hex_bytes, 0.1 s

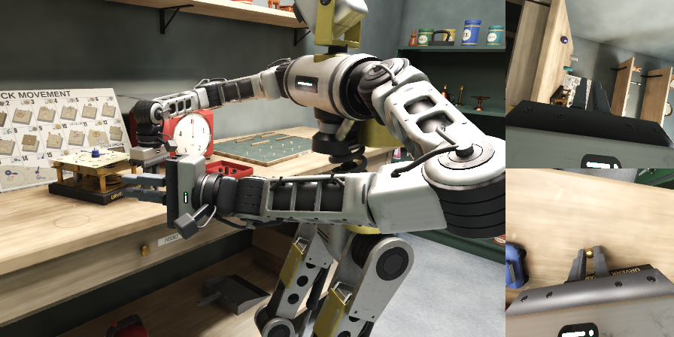R -268 342 979, 0 100 0, -40 0 -92, 15. L -192 199 579, -97 0 24, 0 -100 0, 12. Base. Camera 370, 1 27 96, 100 -3 0

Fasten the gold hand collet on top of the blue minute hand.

7F980075E800800800FFF800800800800800800E33800800800
